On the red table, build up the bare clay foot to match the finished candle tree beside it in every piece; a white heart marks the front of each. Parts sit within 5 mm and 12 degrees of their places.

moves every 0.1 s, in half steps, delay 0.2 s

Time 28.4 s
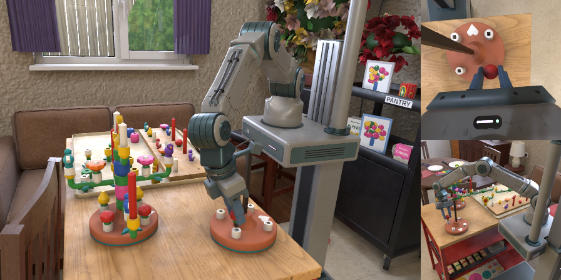C519 R518604417532594514541500409030e531505479

R500510500
R500510502
R500512502
R500510500
R500510500
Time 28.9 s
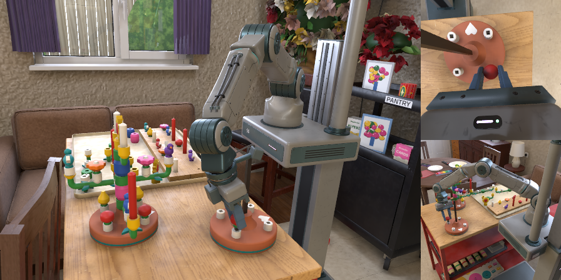C519 R518607417532594514541500409030e531506478

R500508500
R500508500
hold
R500504500500500500516
hold
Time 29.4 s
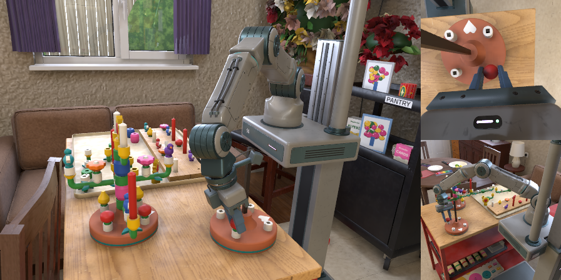C519 R518609417532594514541500409030e530508478

R500500500
hold
hold
hold
R500484502
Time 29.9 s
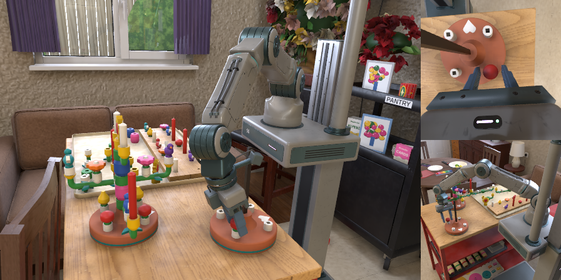C519 R518610417532594514541500409046e530508477

R497466506
R488440525498500502500
R478424548498500504500
R465426575498500504500
R456440595499500506500
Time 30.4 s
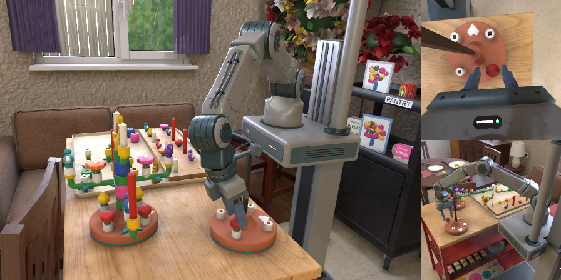C519 R517603419531594514541500409046e531502480

R449454604499500506500
R449464608497500506500
R448474612497500506500
R448478612
R446484612500500504500
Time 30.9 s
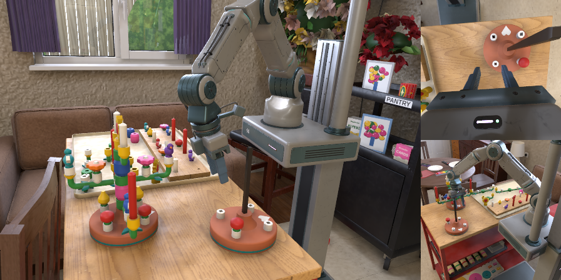C519 R506588443526596511540500408046e529480497

R446488614499500506500
R446490614497500506500
R446492612497500506500
R446496614499500506500
R446498614499500506507
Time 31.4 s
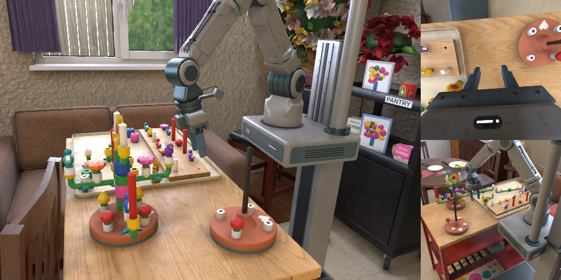C519 R492584473522597509540499408046e527468514

R446500612497500506500
R446502612497500506500
R446504612499500506500
R446504612499500506500
R446506614497500506500
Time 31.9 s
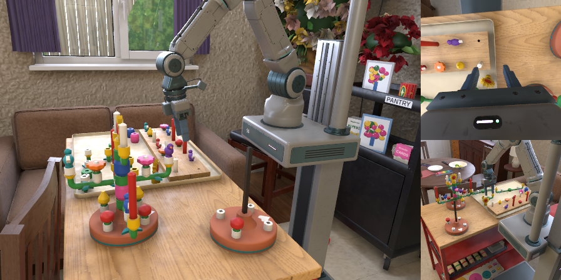C519 R477583503517598507540499408053e524463528

R446508614497500506500
R446510612497502506500
R446510612499502506500
R446514612499500506500
R446516612497500506500
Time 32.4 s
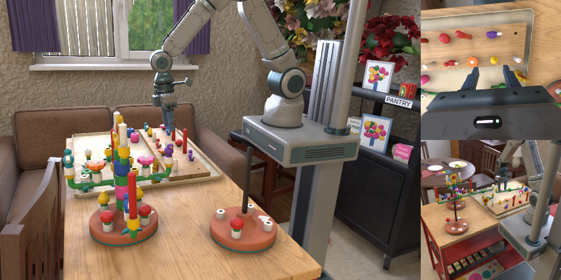C519 R463585533512599504540499408053e518463541

R446516612497500506500e464522545
R446518612497500506500
R446522610497500506500
R446524610497500506500
R446528610499500508500
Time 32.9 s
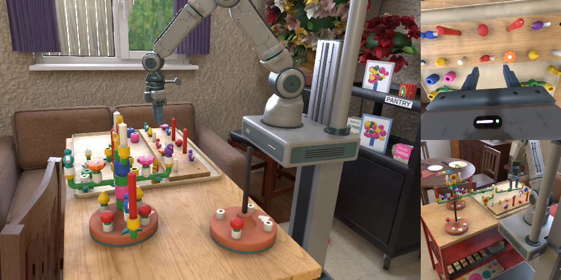C519 R449589563507600502540499408053e509469553

R449534608499500508500
R453542600497502506500
R458546587497502506500
R471542558
R486534527
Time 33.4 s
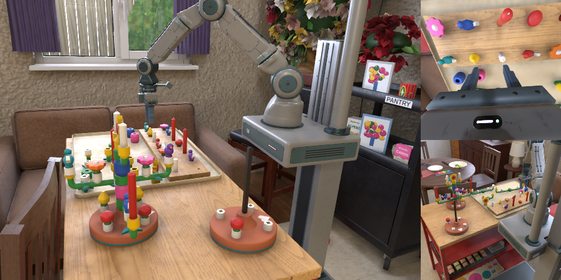C519 R436598592502600500539499408053e498480570

R495520508
R498506502
hold
hold
hold
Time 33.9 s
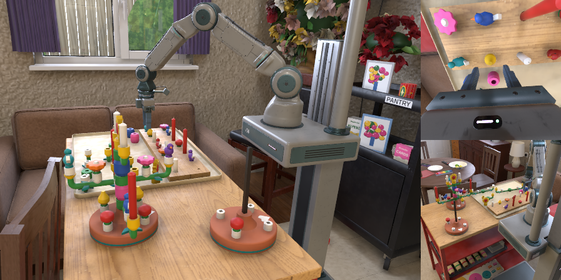C519 R432605600500600500539499408053e494488576

hold
R510510503
R517522508500498500500
R517536508
R512544505
R504538500
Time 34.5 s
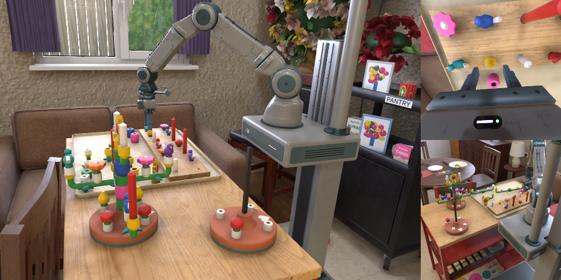C519 R434607600500600500540500408053e494488577

R502524500
R500510500
hold
hold
R500500500500500500460
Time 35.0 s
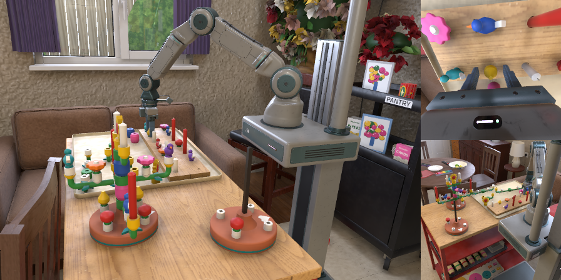C519 R435615601500600500540500408053e492492578

R500500500500500500460
R500500500500500500465
hold
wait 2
R500486500
R500470500
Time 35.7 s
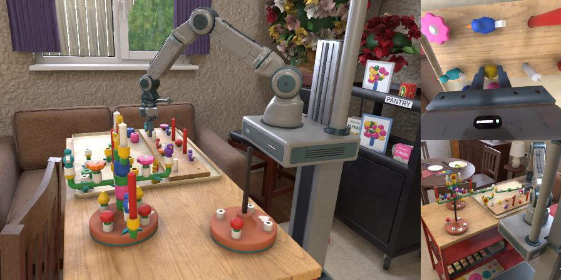C519 R435615601500600500540500408028e492492578

R500450500
R502434496
R512426477
R524426454
R537434425
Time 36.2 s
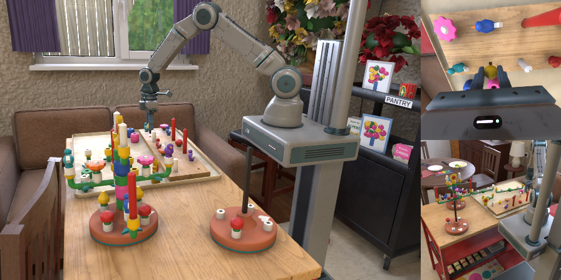C519 R435606601500600500540500408028e495486577

R546448404
R552460390
R552470388
R554478386
R554482386
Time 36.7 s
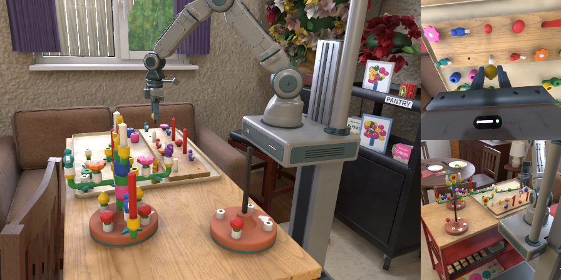C519 R445590580500600500540500408028e508470564

R554484386
R554488386
R554492386500498498500
R554494384
R554496384
